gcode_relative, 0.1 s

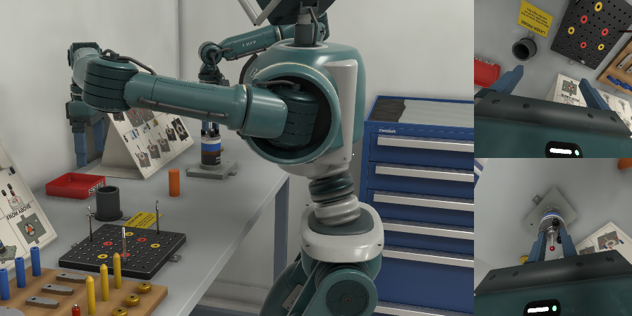R 288 -453 142, 0 0 -100, 66 75 0, 28. L 483 21 188, 0 0 -100, 0 100 0, 110. Base. Camera 28 1324 570, 10 -95 -28, -99 -10 1

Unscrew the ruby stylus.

T1 G91 G1 X0.0 Y0.0 Z0.0 A0.0 B0.0 C-12.0 S28.0
